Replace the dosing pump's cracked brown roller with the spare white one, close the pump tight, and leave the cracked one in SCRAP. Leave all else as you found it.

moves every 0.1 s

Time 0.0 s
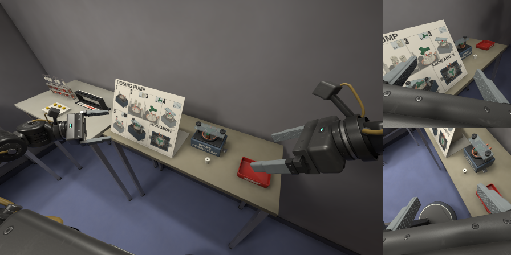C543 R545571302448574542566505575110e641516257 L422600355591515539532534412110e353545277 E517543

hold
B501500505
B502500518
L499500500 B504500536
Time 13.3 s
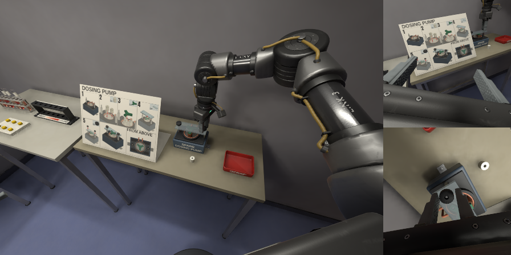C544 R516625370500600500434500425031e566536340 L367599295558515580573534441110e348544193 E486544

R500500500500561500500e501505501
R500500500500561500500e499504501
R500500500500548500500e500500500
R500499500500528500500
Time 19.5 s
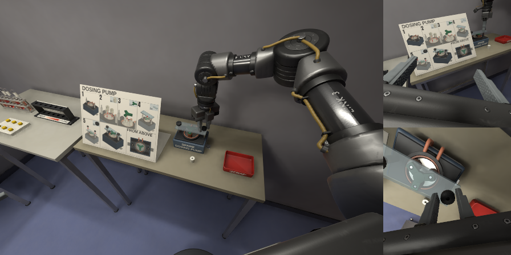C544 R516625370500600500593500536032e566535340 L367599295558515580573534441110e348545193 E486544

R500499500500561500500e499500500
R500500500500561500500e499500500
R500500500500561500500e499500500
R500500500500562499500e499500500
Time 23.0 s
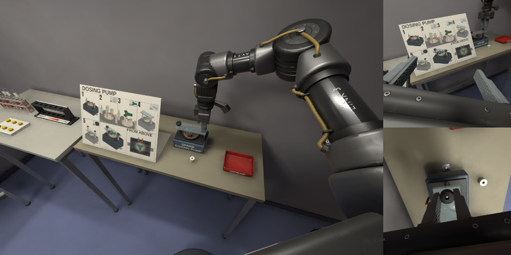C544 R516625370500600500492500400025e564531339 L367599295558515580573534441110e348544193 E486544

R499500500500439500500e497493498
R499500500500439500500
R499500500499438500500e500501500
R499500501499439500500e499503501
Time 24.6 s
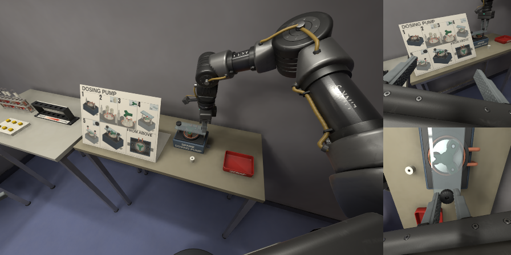C544 R516624370500600500495500600025e563528338 L367599295558515580573534441110e348544193 E486544

R498500500500438500500e500503501
R498500500500439500500
R498500500500439500500
R498500500500443500500
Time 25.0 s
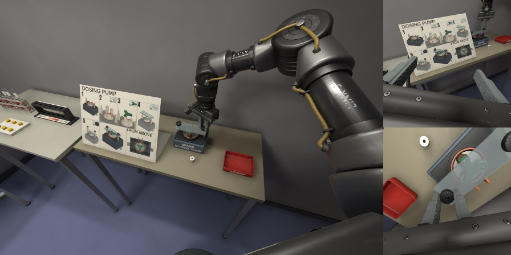C544 R516624370500600500431500572025e562527338 L367599295558515580573534441110e348544193 E486544

R499500500500461500500
hold
hold
R499500500500500500500
hold
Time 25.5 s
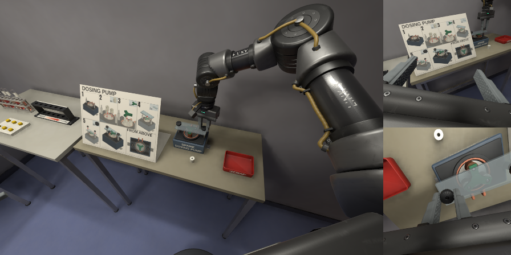C544 R516624370500600500410500544025e561525337 L367599295558515580573534441110e348544193 E486544

hold
R499500500500500500510
R499500500500501500507
hold
R499500500500501500500
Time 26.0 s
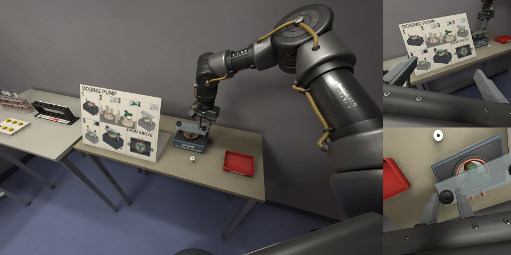C544 R516624370500600500411500545032e561525337 L367599295558515580573534441110e348544193 E486544

R500500500500512500500
R501500500500534500500
R501500500500553500500
R501500500500560501500
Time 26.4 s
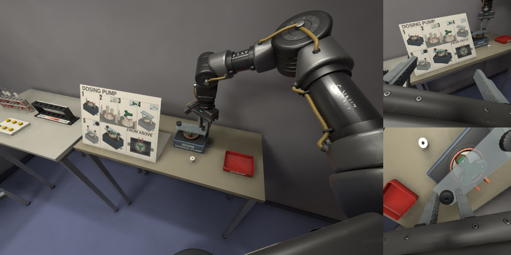C544 R516624370500600500441500581032e562528338 L367599295558515580573534441110e348544193 E486544

R500500500500561500500
R500500500500561500500
R500500500500562500500
R501500500500562500500
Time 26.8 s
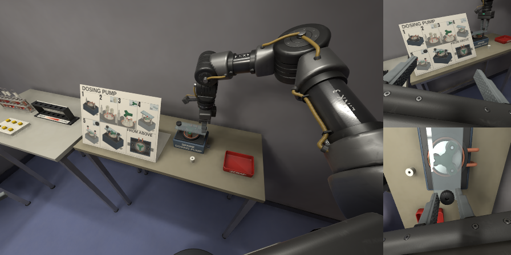C544 R516624370500600500518500598032e565533340 L367599295558515580573534441110e348544193 E486544

R500500500500561500500e501508502
R500500500500561500500e501501500
R500500500500561500500e500500500
R500500499500561500500e500500500
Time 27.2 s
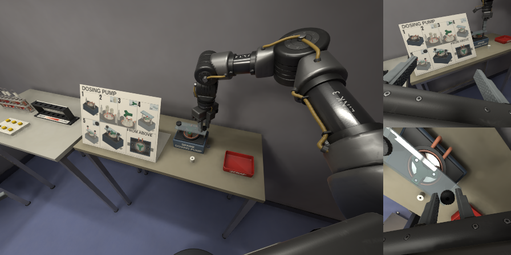C544 R516624370500600500584500554032e566535340 L367599295558515580573534441110e348544193 E486544

R500500500500562500500e500500500
R501500500500561500500e499499500
R500500500500561500500e500500500
R500500500500561500500e500500500
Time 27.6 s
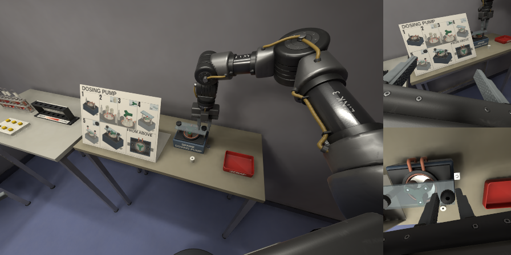C544 R516625370500600500599500486032e566535340 L367599295558515580573534441110e348544193 E486544

R500500500500562500500e500500500
R500499500500562500500e500500500
R500500500500561500500e500500500
R500500500500561500500e499500500
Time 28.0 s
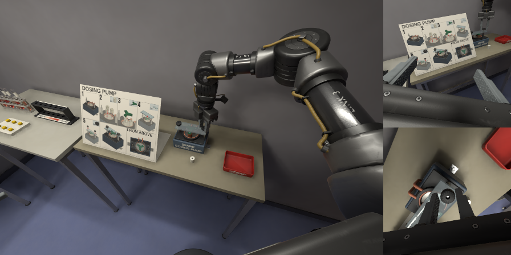C544 R516625370500600500549500413032e566535340 L367599295558515580573534441110e348544193 E486544

R501500500500561500500e499500500
R500500500500562500500e500500500
R500499500500561500500e500500500
R500500500500561500500e500500500
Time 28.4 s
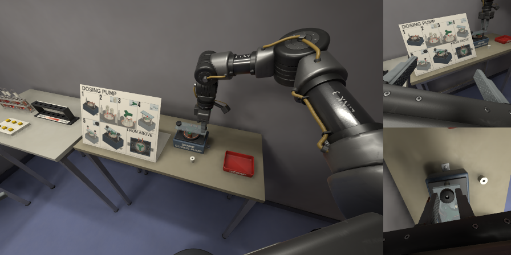C544 R516624370500600500469500405032e566535340 L367599295558515580573534441110e348544193 E486544

R501500500500561500500e500500500
R501500500500561500500e500500500
R500500500500560500500
R500500500500561500500
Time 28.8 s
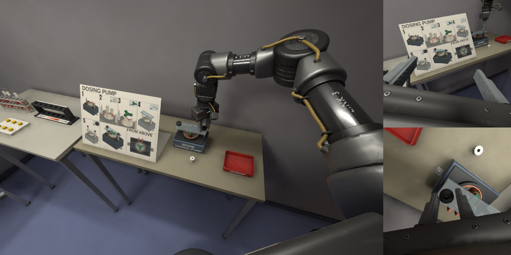C544 R516624370500600500410500457032e566535340 L367599295558515580573534441110e348544193 E486544

R500500500500549500500e502509502
R501500499500528500500
hold
hold
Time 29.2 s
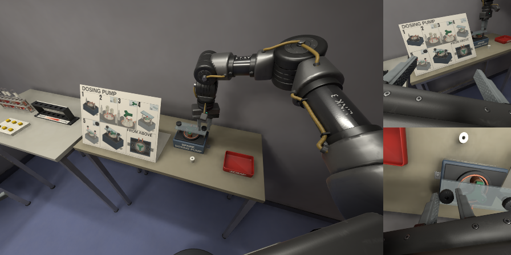C544 R516625370500600500400500491032e566538341 L367599295558515580573534441110e348545193 E486544

R500500500500499500481
hold
hold
hold
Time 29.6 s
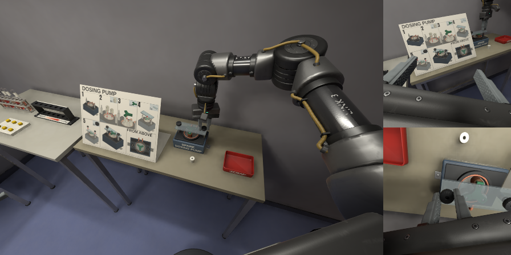C544 R516625370501600500401501490025e566538341 L367599295558515580573534441110e348545193 E486544

hold
hold
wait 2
R499500500500478501500
R499500500500455501500e498491498
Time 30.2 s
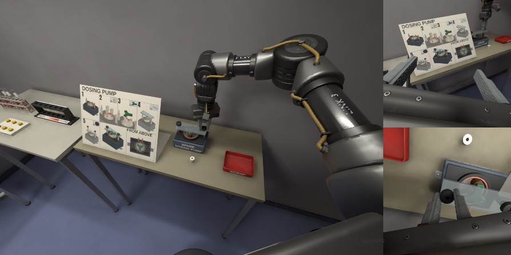C544 R516625370500600500404500473025e566538341 L367599295558515580573534441110e348545193 E486544

R499500500500441500500
R499500500499439500500
R499500500499439500500e496487497
R499500500499438500500
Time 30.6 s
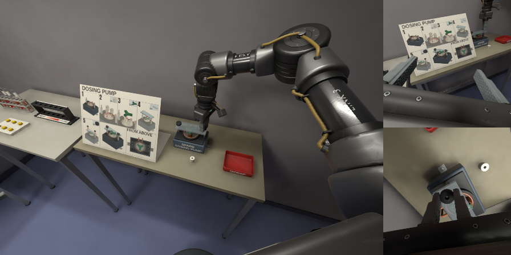C544 R516624370500600500453500412025e565533340 L367599295558515580573534441110e348544193 E486544

R500500500500439500500
R500500500500439500500
R500500500499439500500
R500500500500439500500e496496499
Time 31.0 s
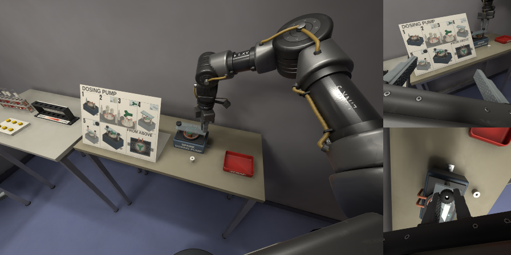C544 R516624370500600500532500405025e563529339 L367599295558515580573534441110e348545193 E486544

R500500500500439500500e499500500
R500500501500438500500e500503501
R500500501500439500500
R499500501500438500500e498500500
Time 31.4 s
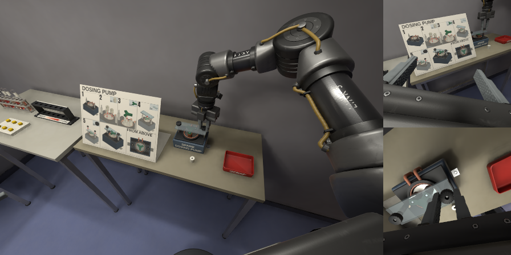C544 R516624370500600500591500458025e563528339 L367599295558515580573534441110e348544193 E486544

R499500501500438500500
R499500501500438500500e500503501
R499500501500438500500
R499500501500438500500e500503501
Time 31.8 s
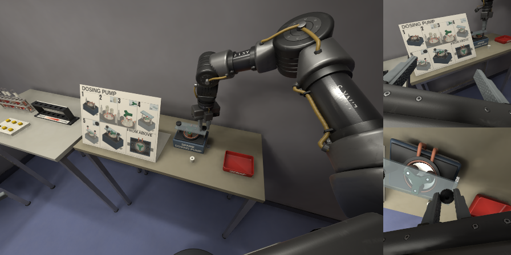C544 R516624370500600500592500538025e563528338 L367599295558515580573534441110e348544193 E486544

R499500501500438500500
R499500501500439500500e499502501
R499500501500439500500e499502501
R498500501500439500500
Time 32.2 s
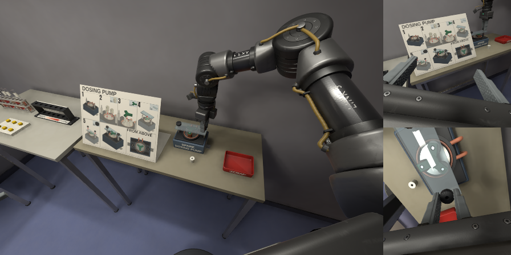C544 R516624370500600500535500594025e563529338 L367599295558515580573534441110e348545193 E486544

R498500501500438500500e498501500
R498500501500439500500
R498500500500439500500e502504501
R498500500500439500500
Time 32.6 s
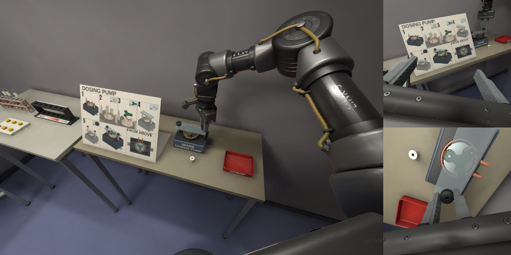C544 R516624370500600500456500590025e563528338 L367599295558515580573534441110e348544193 E486544

R498500500500438500500
R498500500500442501500
R498500500500461500500
R498500500500482500500
